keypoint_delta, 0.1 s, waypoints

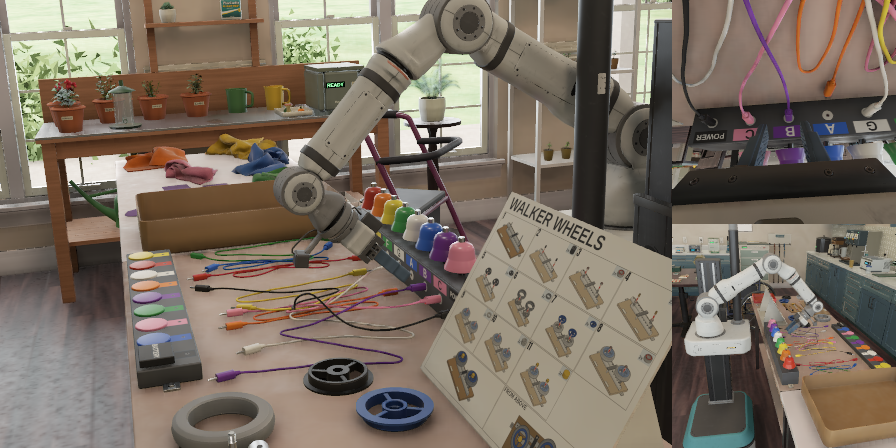R 84 431 1309, 70 69 20, -28 1 96, 41. Base. Camera 1302, -1 26 97, 100 4 0

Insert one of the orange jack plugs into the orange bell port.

R490499528498501502498500501
